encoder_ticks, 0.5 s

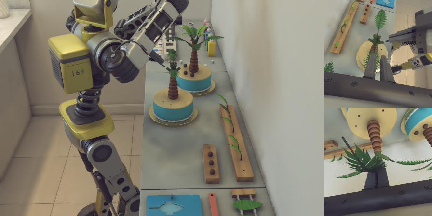R joints 125 -10 -104 121 -90 98 -26, 315 0 270, 63 -34 -69, 47 88 0, 3. L joints 122 39 -121 95 -21 68 94, 403 70 328, -32 -63 -71, -88 47 -2, 11. Torso joints 453. Base. Camera -409 -1335 1001, 40 74 -54, 87 -48 -1
3466,1929,860,3428,1028,3159,1750,3,3432,2488,667,3126,1812,2823,3122,11,453,0,0,2048

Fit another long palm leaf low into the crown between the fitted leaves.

3450,1938,834,3420,1006,3142,1741,6,3432,2488,667,3126,1812,2823,3121,11,453,0,0,2048
